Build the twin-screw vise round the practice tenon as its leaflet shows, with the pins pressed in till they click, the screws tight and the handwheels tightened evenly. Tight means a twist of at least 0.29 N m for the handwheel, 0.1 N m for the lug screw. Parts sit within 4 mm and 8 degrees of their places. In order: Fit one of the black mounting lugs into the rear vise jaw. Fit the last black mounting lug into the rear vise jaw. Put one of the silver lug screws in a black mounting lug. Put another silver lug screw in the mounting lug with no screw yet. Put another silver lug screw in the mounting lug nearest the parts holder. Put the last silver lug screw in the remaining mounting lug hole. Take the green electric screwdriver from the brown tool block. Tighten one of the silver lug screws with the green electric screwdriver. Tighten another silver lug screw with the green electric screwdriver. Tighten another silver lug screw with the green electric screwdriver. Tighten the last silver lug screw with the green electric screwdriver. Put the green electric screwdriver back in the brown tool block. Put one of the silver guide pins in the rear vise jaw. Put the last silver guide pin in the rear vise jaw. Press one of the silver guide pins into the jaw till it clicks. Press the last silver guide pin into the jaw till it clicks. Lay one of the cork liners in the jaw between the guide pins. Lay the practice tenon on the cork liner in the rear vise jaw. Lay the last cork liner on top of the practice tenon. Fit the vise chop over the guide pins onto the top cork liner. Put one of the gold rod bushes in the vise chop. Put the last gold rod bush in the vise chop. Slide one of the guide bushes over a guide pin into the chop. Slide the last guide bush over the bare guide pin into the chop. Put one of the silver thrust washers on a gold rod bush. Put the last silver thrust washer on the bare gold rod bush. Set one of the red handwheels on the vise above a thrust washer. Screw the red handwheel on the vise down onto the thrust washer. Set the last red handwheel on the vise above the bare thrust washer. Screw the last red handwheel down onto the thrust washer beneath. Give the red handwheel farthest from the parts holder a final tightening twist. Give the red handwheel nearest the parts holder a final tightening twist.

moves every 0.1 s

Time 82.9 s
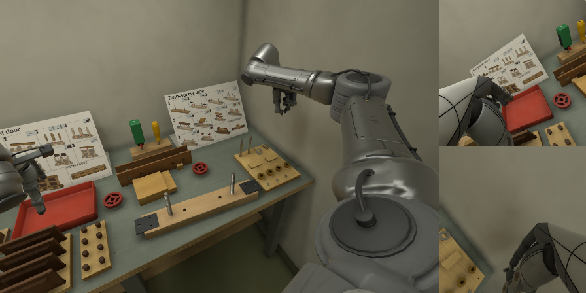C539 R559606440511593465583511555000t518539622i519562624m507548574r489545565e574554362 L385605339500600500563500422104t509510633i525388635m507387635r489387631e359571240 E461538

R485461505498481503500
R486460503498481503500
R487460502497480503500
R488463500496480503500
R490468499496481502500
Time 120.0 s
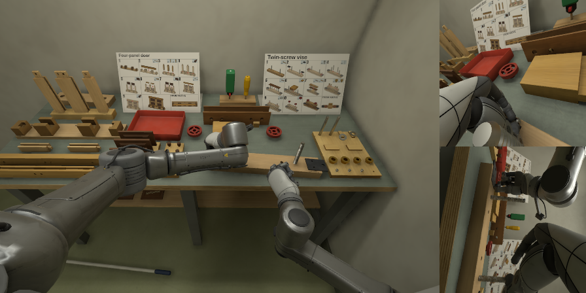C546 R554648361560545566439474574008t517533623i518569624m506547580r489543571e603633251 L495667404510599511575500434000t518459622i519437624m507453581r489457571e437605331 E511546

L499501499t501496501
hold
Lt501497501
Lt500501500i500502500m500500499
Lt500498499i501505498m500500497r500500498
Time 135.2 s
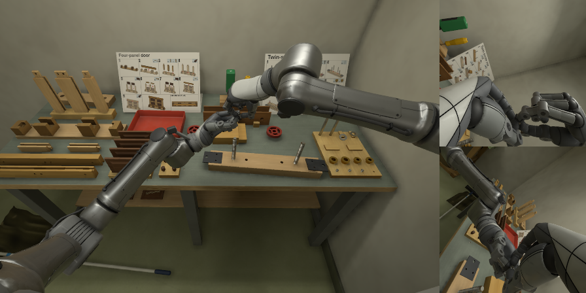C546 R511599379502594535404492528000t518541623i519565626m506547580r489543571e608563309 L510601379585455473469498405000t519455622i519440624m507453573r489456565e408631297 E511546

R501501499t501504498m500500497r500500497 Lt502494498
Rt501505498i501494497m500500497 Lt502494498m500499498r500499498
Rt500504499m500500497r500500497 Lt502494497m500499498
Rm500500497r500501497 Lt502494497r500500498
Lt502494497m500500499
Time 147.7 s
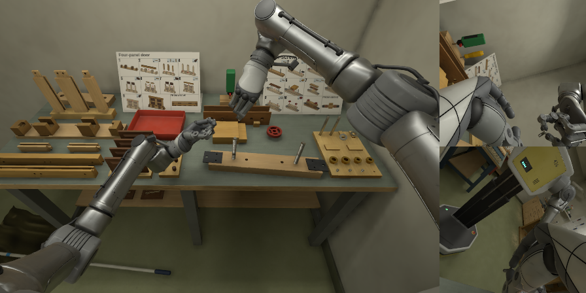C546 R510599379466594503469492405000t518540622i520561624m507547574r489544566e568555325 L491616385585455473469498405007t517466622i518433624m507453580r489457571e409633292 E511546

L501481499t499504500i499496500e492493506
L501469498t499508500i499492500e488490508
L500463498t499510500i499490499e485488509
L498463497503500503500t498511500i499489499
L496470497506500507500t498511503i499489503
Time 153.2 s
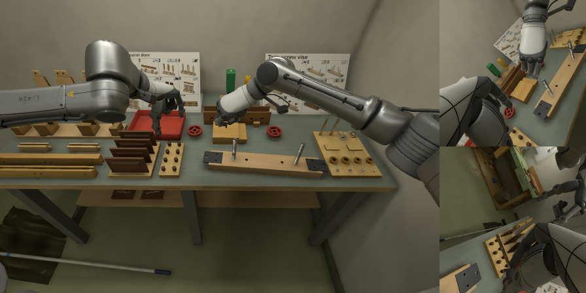C546 R501617390485591538406498467000t518541622i519561624m507547574r489544566e591569317 L461599371501600500449500414054t511497634i516401636m507453580r489457571e366556312 E511546

R493511506503520500500
R493512505503520500500
R492512505503520500500
R491512506503520500500
R491512506503520499500
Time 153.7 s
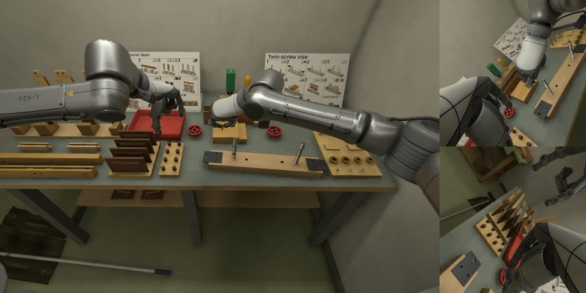C546 R498623394500590543400499502000t518541622i519561624m507547574r489544566e590573317 L461599371501600500449500414054t511497634i516401636m507453580r489457571e366555312 E511546

R492512506503520498500
R492512506503520498500
R492512507503520498500
R492512507503520498500
R493512506502520498500
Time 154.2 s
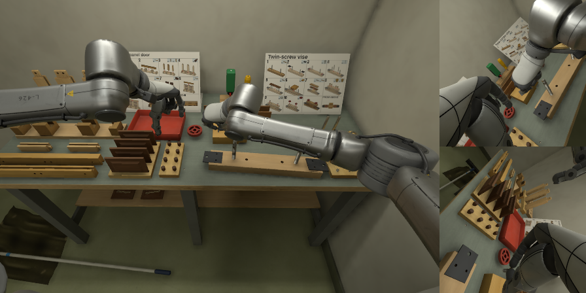C546 R494629398518589543407501536000t518541622i519561624m507547574r489544566e580584317 L461599371501600500449500414054t511497634i516401636m507453580r489457571e366555312 E511546

R494512505502519498500
R495512504502517498500
R496516503502513499500
R497520503502508499500
R499527502
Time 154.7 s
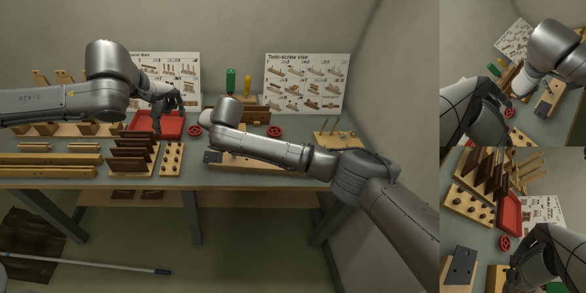C546 R492637400530587538419502558000t518541622i519561624m507547574r489544566e569592316 L461599371501600500449500414054t511497634i516401636m507453580r489457571e366556312 E511546

R500530501
R500531499
R501529498
R501524498
R501518499
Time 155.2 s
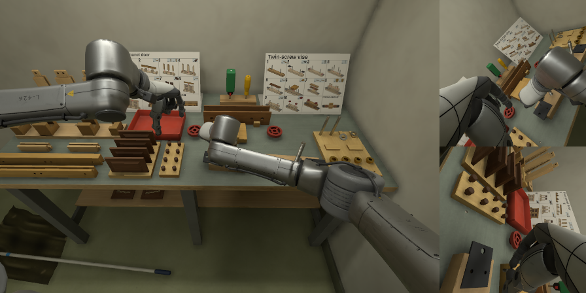C546 R492652401531587539419503559000t518541622i519561624m507547574r489544566e565599312 L461599371501600500449500414054t511497634i516401636m507453580r489457571e366556312 E511546

R501510499
hold
hold
hold
R501502497502500499500
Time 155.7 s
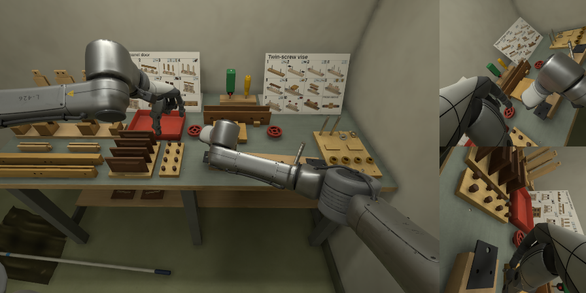C546 R492655401531587539419502559000t518541622i519561624m507547574r489544566e564601311 L461599371501600500449500414054t511497634i516401636m507453580r489457571e366556312 E511546

R502505496504500498500
R502508496506500498500
R503508497506500498500
R502509497
R501508497
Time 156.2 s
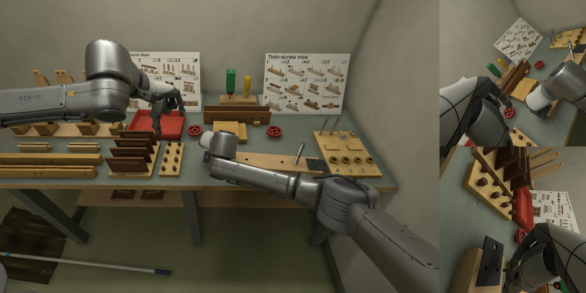C546 R492660400533583545419501559000t518541622i519561624m507547574r489544566e564605309 L461599371501600500449500414054t511497634i516401636m507453580r489457571e366556312 E511546

R501505498
hold
hold
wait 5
R501500499
R501502499
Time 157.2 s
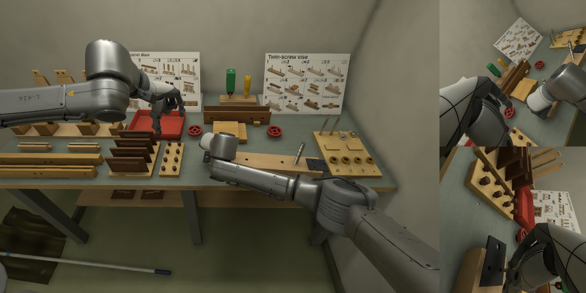C546 R493661400533583545419501559000t518541622i519561624m507547574r489544566e564606308 L461599371501600500449500414054t511497634i516401636m507453580r489457571e366556312 E511546

R500503500
R500502500
R501501500
R501500500
R501500501
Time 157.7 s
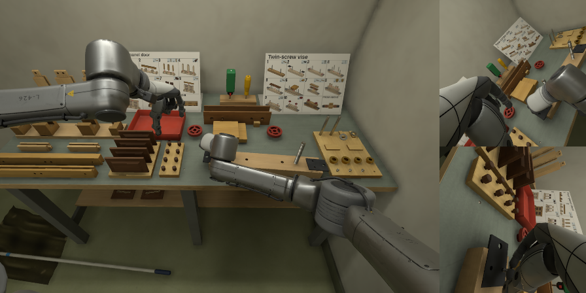C546 R493663401533583545419501559000t518541622i519561624m507547574r489544566e563606308 L461599371501600500449500414054t511497634i516401636m507453580r489457571e366556312 E511546

hold
R501500500
R500501499
R500501498
hold
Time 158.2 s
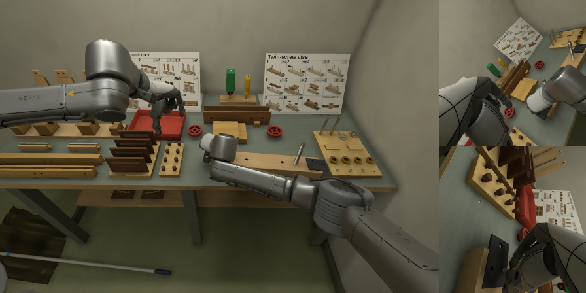C546 R493663401533583545419501559000t518541622i519561624m507547574r489544566e562607308 L461599371501600500449500414054t511497634i516401636m507453580r489457571e366556312 E511546

R501499498
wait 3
R500500498
hold
R500501498
R501501499
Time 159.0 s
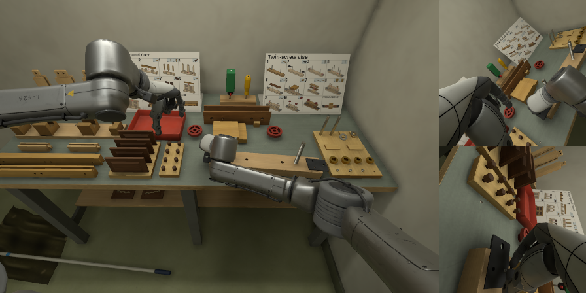C546 R492664401533583545419501559000t518541622i519561624m507547574r489544566e562607307 L461599371501600500449500414054t511497634i516401636m507453580r489457571e366556312 E511546

R501502499
R501501499t500502499e497497502
Rt500501500i500499500
R501500499t500499500i500501500
hold
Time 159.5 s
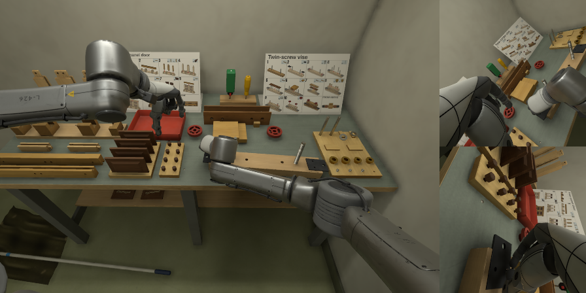C546 R492665401533583545419501559000t518540622i519561624m507547574r489544566e562607308 L461599371501600500449500414054t511497634i516401636m507453580r489457571e366556312 E511546

Rt500498500i500501500
Rt499496500i499504500m500500502r500499502
Rt499494500i499506500r500499504
Rm500501504r500499504
Rm500500502r500500503
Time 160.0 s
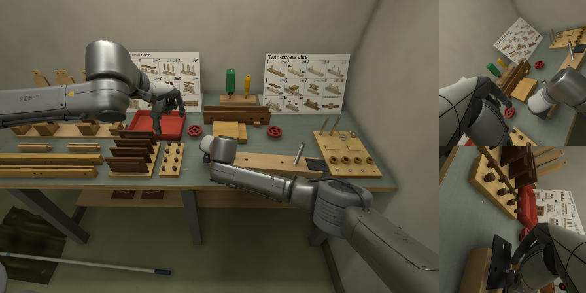C546 R492665401533583545419500559006t517535622i518567624m507547576r490543569e562607308 L461599371501600500449500414054t511497634i516401636m507453580r489457571e366556312 E511546

Rm500500502
Rm500500502r500500501
Rm500500502
Rm500500502
hold
R501498499
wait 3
R501498499498502502500
R501498501495505503500
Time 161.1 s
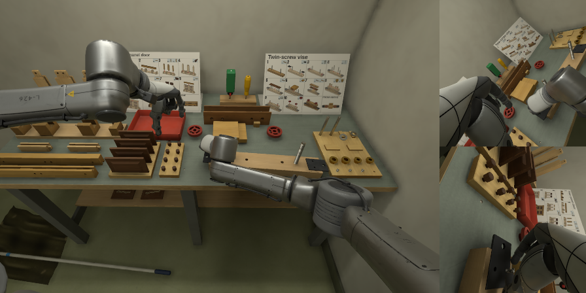C546 R493665401533583544420500560007t517534622i518568624m507547580r490543571e562607308 L461599371501600500449500414054t511497634i516401636m507453580r489457571e366556312 E511546

R501497502491508505500
R502497503489509507500
R502497503487511508500
R502497503486511508500
R502496504486511508500
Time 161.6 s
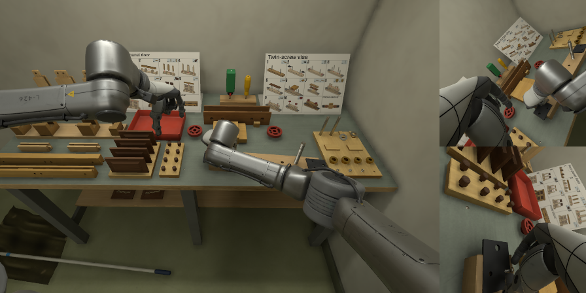C546 R493665402527594518432506573007t517534622i518568624m507547580r490543571e556603311 L461599371501600500449500414054t511497634i516401636m507453580r489457571e366556312 E511546

R503497504487511508500
R503498503488511508500
R503497503489510507500
R502498502490508506500
R501498500492507504500
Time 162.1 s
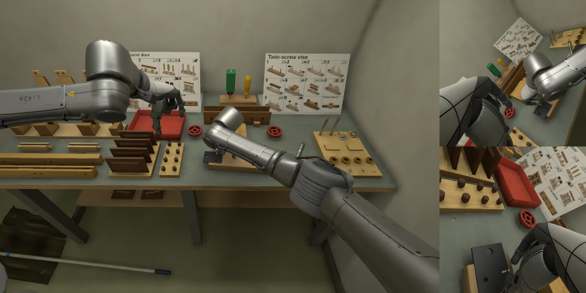C546 R493665404517598495444514581007t517534622i518568624m507547580r490543571e549597314 L461599371501600500449500414054t511497634i516401636m507453580r489457571e366556312 E511546

R501499499495505503500
R501500499497503502500e492491504
R502502498
R502503497e498495502
R501503496
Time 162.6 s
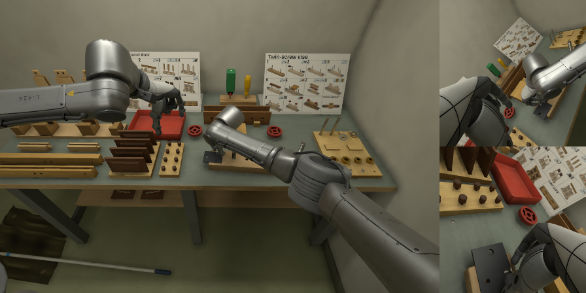C546 R493666403514598490446516583007t517534622i518568624m507547580r490543571e547594315 L461599371501600500449500414054t511497634i516401636m507453580r489457571e366556312 E511546

hold
hold
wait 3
R501499497
hold
R501498497
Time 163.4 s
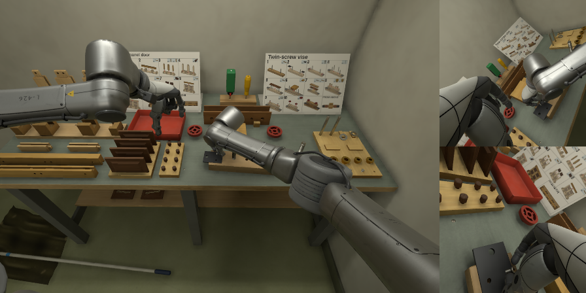C546 R493666403514598490446516583007t517534622i518568624m507547580r490543571e548594315 L461599371501600500449500414054t511497634i516401636m507453580r489457571e366556312 E511546

hold
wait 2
Rt500503500i500496500
Rt501504501i500499500
Rt501504500
Rt501505500
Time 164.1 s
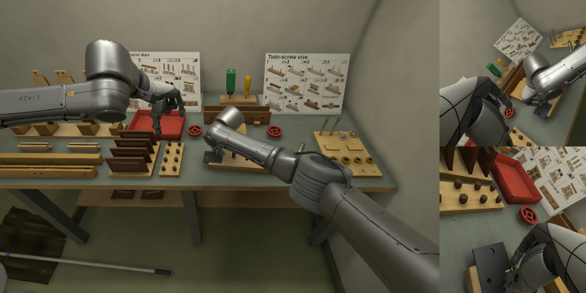C546 R493666403514598490446516583004t517537623i518568624m507547580r490543571e548594315 L461599371501600500449500414054t511497634i516401636m507453580r489457571e366556312 E511546

Rt501505500
Rt501505500
Rt501505500
Rt500501500i500498499
Rt500502499i501495498m500500498r500500499
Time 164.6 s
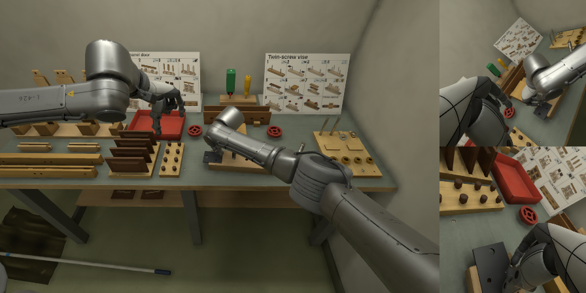C546 R493666403514598490446516583000t518543623i518568624m507547580r490543571e548594315 L461599371501600500449500414054t511497634i516401636m507453580r489457571e366556312 E511546

Rm500500497r500500497
Rt500503499m500500496
Rm500500497r500500497
Rm500500497r500501498
Rr500501498
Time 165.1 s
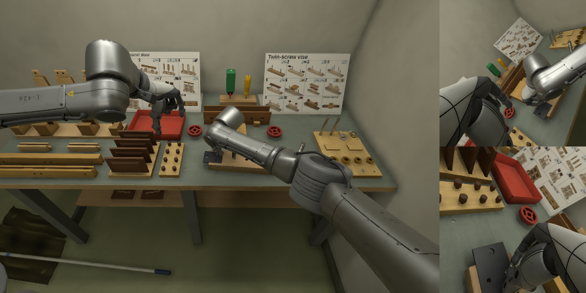C546 R493666403514598490447516583000t518543622i518568624m507547574r490544567e548594315 L461599371501600500449500414054t511497634i516401636m507453580r489457571e366556312 E511546

Rt500502499
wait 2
R501498497
hold
R501497497
hold
